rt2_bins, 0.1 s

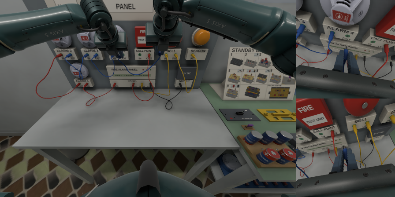R 565 -48 289, 70 0 -72, -1 -100 0, 11. L 610 134 262, 71 -1 -71, -1 -100 0, 12. Base. Head 0 40. Camera 114 0 412, 77 0 -64, 0 -100 0

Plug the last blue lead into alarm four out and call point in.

0 133 128 126 128 128 128 254 132 129 125 128 128 128 255 128 128 128 128 128
